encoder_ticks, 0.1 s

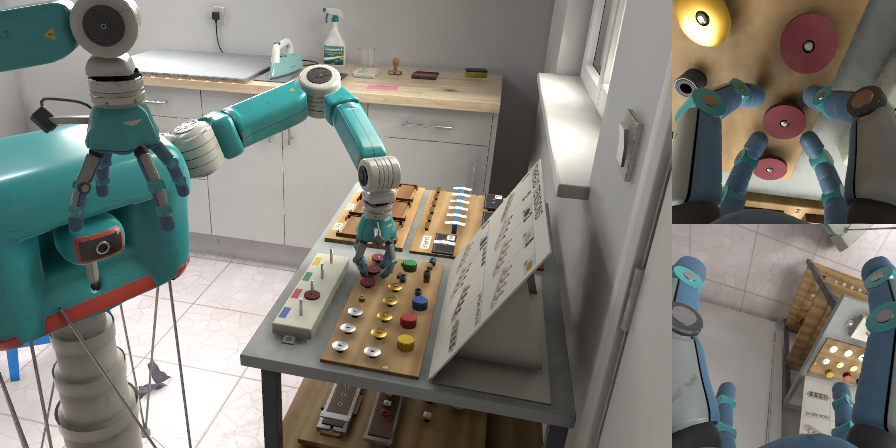R joints 142 42 -101 71 139 -99 -35, 438 -88 1157, 0 0 -100, 0 100 0, 126, tips 0 -73 123, 72 0 123, 0 72 123, -72 0 123. L joints 102 99 -113 112 -79 67 -68, 391 469 824, -1 0 -100, -8 -100 0, 42, tips 0 28 123, 28 0 123, 0 -28 123, -28 0 123. Torso joints 320. Base. Camera 1072 -431 1450, -60 68 -42, 75 67 2
3665,2528,902,2860,3633,922,1644,126,0,-73,123,72,0,123,0,72,123,-72,0,123,3214,3169,762,3319,1154,2813,1278,42,0,28,123,28,0,123,0,-28,123,-28,0,123,320,0,0,2048

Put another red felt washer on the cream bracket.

3665,2529,902,2860,3633,922,1645,126,0,-73,123,72,0,123,0,72,123,-72,0,123,3214,3172,762,3323,1152,2813,1279,33,0,24,123,23,0,123,0,-23,123,-23,0,123,320,0,0,2048
